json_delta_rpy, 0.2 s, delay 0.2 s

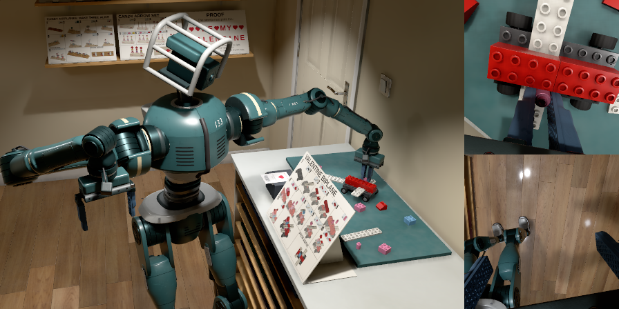R 331 -380 417, 0 0 -100, -2 -100 0, 110. L 124 778 79, 1 -1 -100, -96 -29 0, 14. Base. Camera 1366 -686 1136, -75 48 -46, 53 85 1

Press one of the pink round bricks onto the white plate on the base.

{"left": {"position": {"x": -0.1, "y": 0.2, "z": -1.1}, "grip": 0.07}}
